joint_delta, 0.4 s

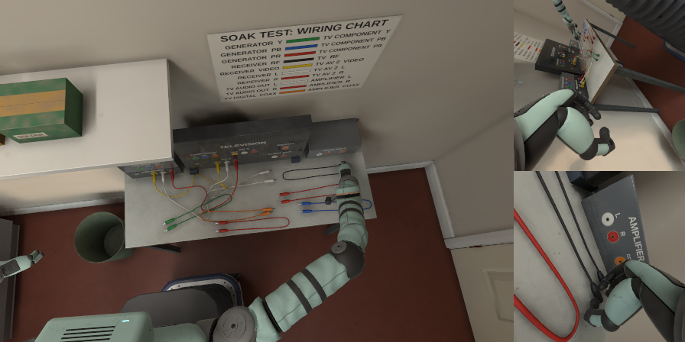R joints 70 83 -111 64 13 -5 86, 525 -661 5, 7 -41 -91, 100 3 7, 9, tips 15 24 90, 15 55 92, 5 37 62. L joints 27 128 -61 129 11 23 20, 347 400 125, 39 12 -91, -30 95 0, 8, tips 15 -24 91, 15 -54 92, 6 -36 62. Torso joints 200. Base. Camera 228 -286 1218, 28 -3 -96, -12 -99 0

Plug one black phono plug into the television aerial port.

R467500537500488496499501t501500500i500500500m500500500 L498499503500499499503501t500500500i500501500m500500500 B500500500
